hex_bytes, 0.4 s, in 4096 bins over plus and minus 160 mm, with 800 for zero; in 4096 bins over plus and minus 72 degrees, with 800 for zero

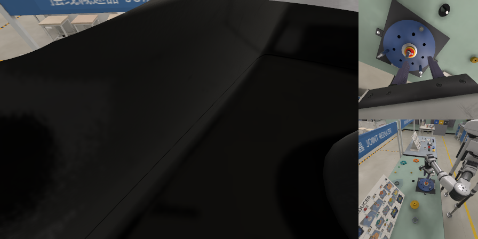R -102 498 339, 0 100 0, 66 0 75, 48. Base. Head -49 54. Camera 1413, 0 81 59, 100 0 0

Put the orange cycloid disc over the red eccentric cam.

8008008008008008008F67B16056D7800800
